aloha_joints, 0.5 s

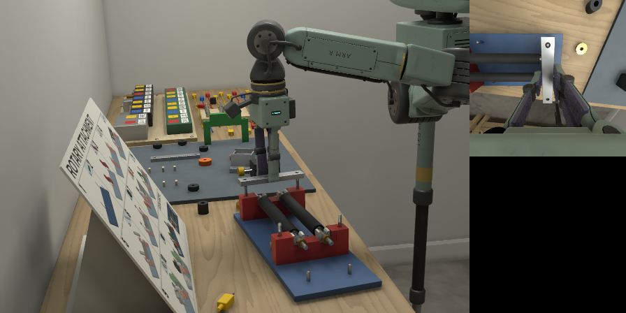R joints -77 107 76 94 71 102 -20, 675 228 102, 0 0 -100, -3 -100 0, 19. Torso joints 590. Base. Camera 1058 1336 483, -26 -92 -29, -96 29 -5
[-1.343, 1.871, 1.330, 1.645, 1.244, 1.777, -0.347, 0.16, 0.590, 0.000, 0.000, 0.000]

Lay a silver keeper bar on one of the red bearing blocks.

[-1.348, 1.856, 1.344, 1.664, 1.257, 1.759, -0.353, 0.09, 0.590, 0.000, 0.000, 0.000]
